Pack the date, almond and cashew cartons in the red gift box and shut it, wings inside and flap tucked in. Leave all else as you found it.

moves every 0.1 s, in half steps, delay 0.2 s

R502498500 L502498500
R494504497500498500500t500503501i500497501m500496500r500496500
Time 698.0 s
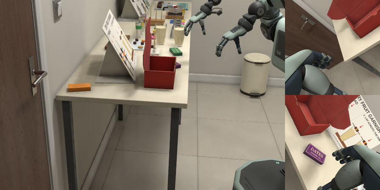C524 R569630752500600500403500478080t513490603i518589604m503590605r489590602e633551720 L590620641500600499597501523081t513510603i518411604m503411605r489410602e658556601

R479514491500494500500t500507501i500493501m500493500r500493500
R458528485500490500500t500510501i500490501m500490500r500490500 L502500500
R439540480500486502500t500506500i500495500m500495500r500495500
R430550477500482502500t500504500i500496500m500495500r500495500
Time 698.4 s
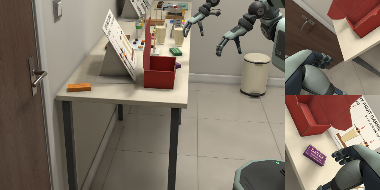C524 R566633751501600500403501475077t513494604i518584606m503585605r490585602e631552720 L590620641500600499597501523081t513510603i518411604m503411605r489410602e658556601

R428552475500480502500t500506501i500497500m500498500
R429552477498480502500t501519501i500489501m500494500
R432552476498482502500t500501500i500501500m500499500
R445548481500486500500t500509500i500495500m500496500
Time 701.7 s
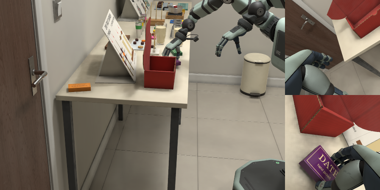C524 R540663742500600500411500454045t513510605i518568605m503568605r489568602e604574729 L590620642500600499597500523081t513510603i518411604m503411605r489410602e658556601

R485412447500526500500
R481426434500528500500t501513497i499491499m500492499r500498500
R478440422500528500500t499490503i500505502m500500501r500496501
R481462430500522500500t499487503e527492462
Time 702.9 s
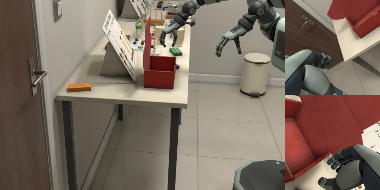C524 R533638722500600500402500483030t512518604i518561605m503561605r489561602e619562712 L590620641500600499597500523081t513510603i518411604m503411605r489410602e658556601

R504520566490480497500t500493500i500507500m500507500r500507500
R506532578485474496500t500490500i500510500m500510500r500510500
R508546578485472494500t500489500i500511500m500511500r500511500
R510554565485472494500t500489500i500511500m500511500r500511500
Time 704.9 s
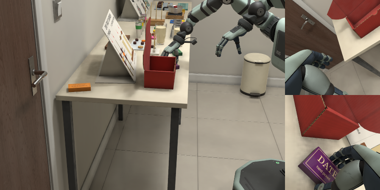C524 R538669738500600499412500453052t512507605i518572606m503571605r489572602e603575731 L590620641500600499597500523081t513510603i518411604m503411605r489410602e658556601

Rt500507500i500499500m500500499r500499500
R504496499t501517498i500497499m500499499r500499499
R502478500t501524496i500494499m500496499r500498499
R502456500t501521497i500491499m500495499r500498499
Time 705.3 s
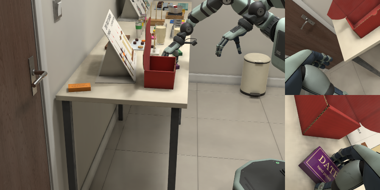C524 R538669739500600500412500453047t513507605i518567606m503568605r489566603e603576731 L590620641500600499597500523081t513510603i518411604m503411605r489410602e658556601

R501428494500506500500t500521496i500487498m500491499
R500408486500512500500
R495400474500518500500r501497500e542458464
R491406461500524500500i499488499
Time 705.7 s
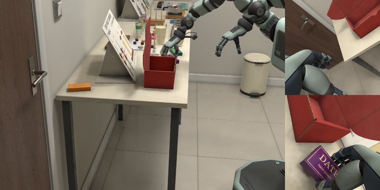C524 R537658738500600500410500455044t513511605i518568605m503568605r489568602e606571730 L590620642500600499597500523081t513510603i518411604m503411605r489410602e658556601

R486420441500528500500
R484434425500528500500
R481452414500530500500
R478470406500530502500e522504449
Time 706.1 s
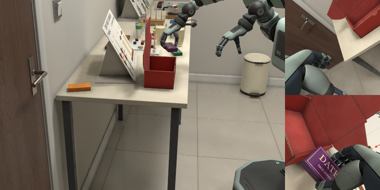C524 R535640728500600500404500472044t513511605i517568605m503568605r490568602e616563720 L590620641500600499597500523081t513510603i518411604m503411605r489410602e658556601

R475492402498530502500e512506466
R476506404498530500500e497512476
R476520406500528500500e485524478
R479528412500526500500e477534481
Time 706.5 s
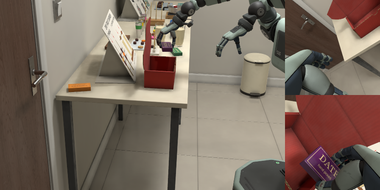C524 R529636709500600500400500494044t513511605i517568605m503568605r490568602e621562710 L590620641500600499597500523081t513510603i518411604m503411605r489410602e658556601

R483530434498520500500t499521496e476534485
R490526457498514502500e478528489
R497514480
R501504494
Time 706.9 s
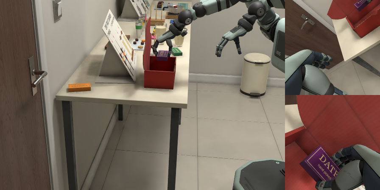C524 R524642692500600500401500510044t513511605i517568605m503568605r490568602e617568706 L590620641500600499597500523081t513510603i518411604m503411605r489410602e658556601

R502498502500500500500
hold
hold
hold
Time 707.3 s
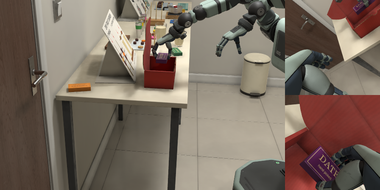C524 R524643690500600500401500512044t512511605i517568605m503568605r490568602e616570705 L590620641500600499597500523081t513510603i518411604m503411605r489410602e658556601

hold
hold
R501496504
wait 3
R504506503498496502500
R505518505497494504500e492498513
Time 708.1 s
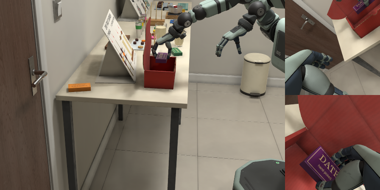C524 R524643691500600500401500512044t512511605i517568605m503568605r490568602e616570705 L590620641500600499597500523081t513510603i518411604m503411605r489410602e658556601

R505544505e480510515
R502570504498498500500e472528504
R502584502e471540494
R500580500e473542491
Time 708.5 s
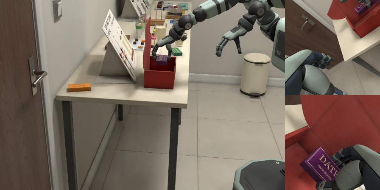C524 R524648691498600498400498509044t512511605i517568605m503568605r490568602e614570707 L590620641500600499597501523081t513510603i518411604m503411605r489410602e658556601

R502566500t498521496i501489498m501492498r500498500e475538493
R502548502500500502500t499516498i501492499m501494499e480530501
R502526502t500505500i500497500m500498500r500499500e486518504
R502510502t501500500i499501500m499500500r500500499
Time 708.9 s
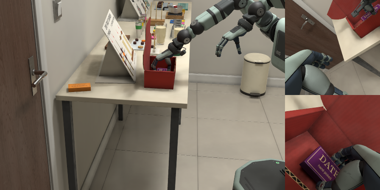C524 R524665691499600498400499509044t512511605i517568605m503568605r490568602e609577706 L590620641500600499597500523081t513510603i518411604m503411605r489410602e658556601

Rt501500500m499501500r500501500
R502500500t501500500i499501500m500501500
Ri500501500m500501500r500502500
Rt500498500i500503500m500503500r500503500
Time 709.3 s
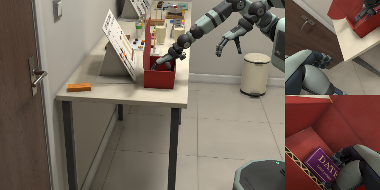C524 R524668691498600498400498509048t512508605i517569605m503569605r490569602e607579706 L590620641500600499597500523081t513510603i518411604m503411605r489410602e658556601

Rt500493500i500507500m500506500r500506500
Rt500492500i500507500m500507500r500507500
Rt500495500r500505500
R502494502m501502500 L502496498500502500500
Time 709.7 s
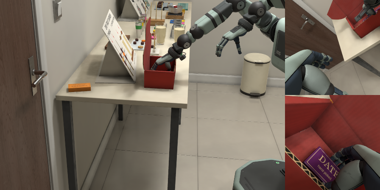C524 R524668691498600498400498509053t512506605i517572605m503572605r490572602e607579706 L590620641500600499597500523081t513510603i518411604m503411605r489410602e658556601

R504474503t500501500 L497488490501508504500
R505448505 L491480479499516506500
R507420511 L488472465499526510500
R513402521t500499500m500501500r500501500 L483466458500532512500
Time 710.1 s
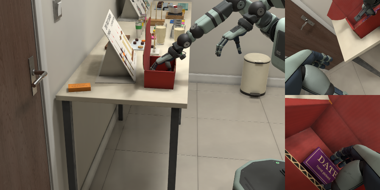C524 R524667691498600498400498509063t512501605i517577605m503577605r489577602e608578706 L590619640499600500598501520081t513510603i518411604m503411605r489410602e659556599

R519398536 L480468454500534512500
R525408551 L480474456500536512500
R531426569500494498500 L479478460500536512500
R537442582502488498500 L477482461498536512500
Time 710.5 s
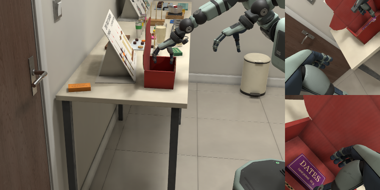C524 R526648696498600498400498509063t512501605i517577605m504577605r489578602e615567710 L586613632491600500600509499081t513510603i518411604m503411605r489410602e665561588

R538458596502486500500 L475484461498536512500
R539472600502484500500 L473488461500534512500
R539484602502482498500 L471494461500534512500
R537492604502482498500 L471496461500536514500
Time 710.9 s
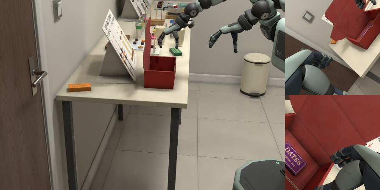C524 R533635712498600499400498502063t512501605i517577605m504577605r489578602e624556721 L580609623483599503595517473081t513510603i518411604m503411605r489410602e668569578

R534498607502482498500 L469502462500536514500
R532504607502482500500 L469508464500536512500
R530508607500484500500 L467514464498536512500
R526510608500488498500 L465520466498534514500
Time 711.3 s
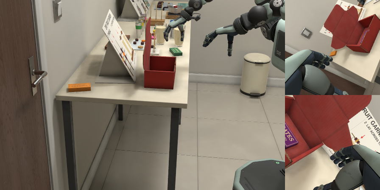C524 R541633733499600499401499489063t512501605i517577605m504577605r489578602e629551736 L573609615476597508583525449081t513510603i518411604m503411605r489410602e668576573

R522514608502492498500 L464528468500534514500
R520518608 L464534472500534512500
R513524605 L471534481499528510500
R509528606 L481526492499520506500
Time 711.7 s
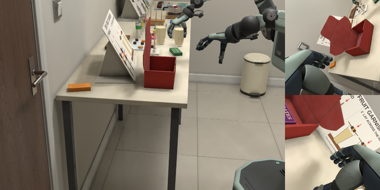C524 R547635756500600500402500479063t512501605i517577605m504577605r489578602e632552751 L565613608470594515564531430081t513510603i518411604m503411605r489410602e663581571

R507536604 L492514497
R505542602 L500504500500502502500
R502550596
R501552587t500501500m500499500r500499500
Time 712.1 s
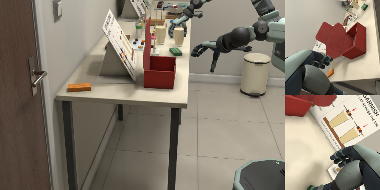C524 R549640775500600500402500479063t512501605i517577605m504577605r489578602e630557764 L560619606468593519551534421081t513510603i518411604m503411605r489410602e657584572

R502548566t501503500i500498500
R502538544t501510500i500494500m500497499
R503520520t500501500i500499500m500499500
Rt500498500i501502500m500501500
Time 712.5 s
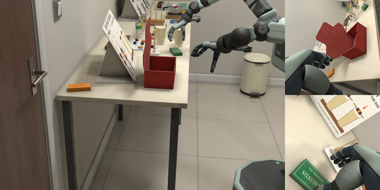C524 R549652796500600500402500479062t512502605i517577605m504577605r489577602e627567776 L560619606467593519551534421081t513510603i518411604m503411605r489410602e657585572

hold
Rm500501500
hold
R500498500
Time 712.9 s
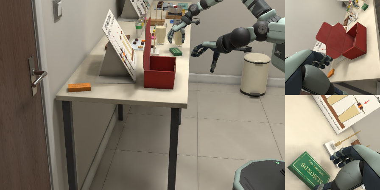C524 R550655798500600500402500479060t513503605i518576605m504577605r489577602e626569778 L560619606467593519551534421081t513510603i518411604m503411605r489410602e657585572

R500498498 L504498501
L504496499
hold
hold
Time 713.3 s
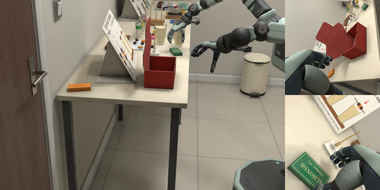C524 R549655798500600500402500479061t513502605i518577605m504577605r489577602e626569778 L560619606468593519551534421081t513510603i518411604m503411605r489410602e657585572

R502500498t500499500i500501500m500501500r500501500
R501516496
R499534492500498500500
R499546492
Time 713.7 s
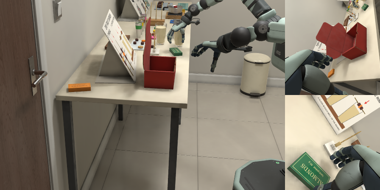C524 R549655798500600500402500479062t512502605i518577605m504577605r489577602e626569778 L560618606467593519551534421081t513510603i518411604m503411605r489410602e657585572

R497550494i500499500m500498500r500498500
R501548496t500504500i500495500m500495500r500495500
R502538498t500507500i500492500m500491500r500491500
R502520498t500511500i500490500m500489500r500490500
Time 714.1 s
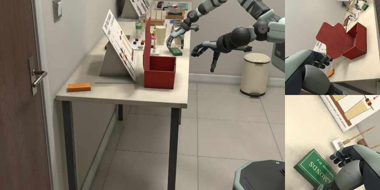C524 R548665797500600500402500478062t512502605i518577605m504577605r489577602e622574779 L560618606468593519551534421081t513510603i518411604m503411605r489410602e657585572

R502506500t500510500i500489500m500489500r500489500
Rt500505500i500495500m500495500r500495500
Rt500502500i500499500m500500499r500499500
Rt500511499i499497499m500499499r500499500
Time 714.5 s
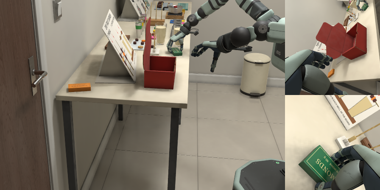C524 R548669797500600500402500478046t513508605i518567606m504567606r489567602e620577780 L560618606468593519551534421081t513510603i518411604m503411605r489410602e657585572

Rt501520498i499492499m500496499
R503488492t501521497i499490499m500495499r500498500
R501468480t501521497i500488499m500493499r500497499
R499446460t500521496i500487498m500492499
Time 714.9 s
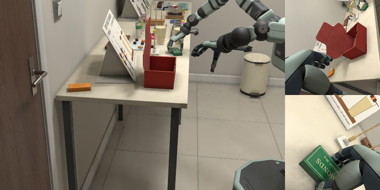C524 R549669797500600500402500478045t513509605i517567605m503567605r489567602e620577780 L560618606467593519551534421081t513510603i518411604m503411605r489410602e657585572

R496430436500504502500
R492424418500506500500
R489428411500508500500
R486438405500510500500
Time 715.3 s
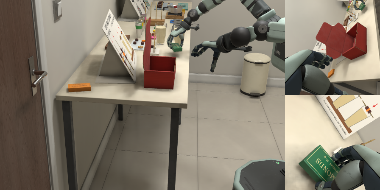C524 R547658787500600500402500480044t513509605i518566605m503567605r489567602e622569774 L560618606468593519551534421081t513510603i518411604m503411605r489410602e657585572

R483450401500512500500
R479460398500512500500
R476472394498512500500
R474480392498512500500
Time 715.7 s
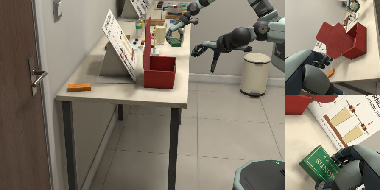C524 R543646767500600500401500488044t513509605i518566605m503566605r489567602e625558759 L560618606468593519551534421081t513510603i518411604m503411605r489410602e657585572

R474486392500512500500t499521496i500489498
R474490392500512500500
R474492392500512500500
R474494392500510500500
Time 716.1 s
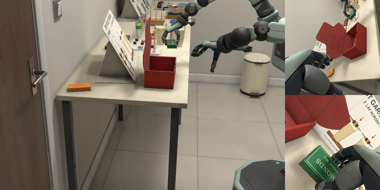C524 R537643744500600500400500497044t513509604i518566605m503566605r489567602e623556744 L560618606468593519551534421081t513510603i518411604m503411605r489410602e657585572

R476496392498510500500
R476498392498512502500
R476498394500512502500
R476500394500510500500
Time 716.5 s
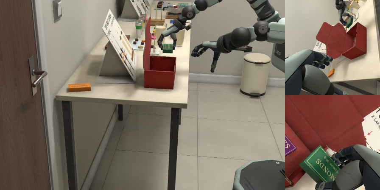C524 R531642721500600500400500505044t512509604i518566605m503566605r489567602e619558729 L560618605468593519551534421081t513510603i518411604m503411605r489410602e657585572

R476500394500508500500
R478502406
R485504427 L502498504
R492504455498500500500
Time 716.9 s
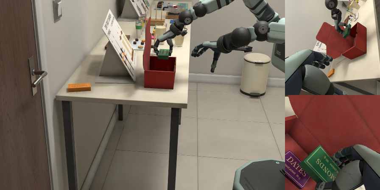C524 R525643698500600500401500512044t512509604i518566605m503566605r489567602e616564714 L560618605467593519551534421081t513510603i518411604m503411605r489410602e658585572

hold
hold
hold
hold
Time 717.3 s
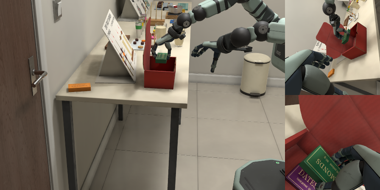C524 R523644690500600500401500512044t512509604i518566605m503566605r489567602e614569709 L560618605467593519551534421081t513510603i518411604m503411605r489410602e658584572

R500498502
R502500502
R505512507496498501500
R507530511494496503500
R505558509496496502500
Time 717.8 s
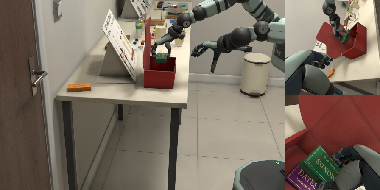C524 R523644690500600500401500512044t512509604i518566605m503566605r489567602e614569709 L560618605467593519551534421081t513510603i518411604m503411605r489410602e658585572

R502580504
R502578502
R500560502t500516498i500492499m500495499r501498500
R502532502t500506500i500497500m500498500r500499500
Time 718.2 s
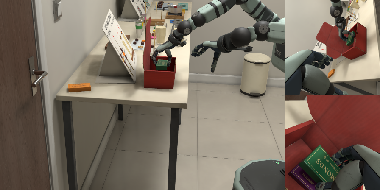C524 R524653691499600497400499510044t512509604i518566605m503566605r489567602e611572710 L561618606467593519551534421081t513510603i518411604m503411605r489410602e658585572

R502512504t500499500i500501500m500501500r500501500
hold
Ri500501500m500501500r500501500
Rt500499500i500501500m500501500r500502500
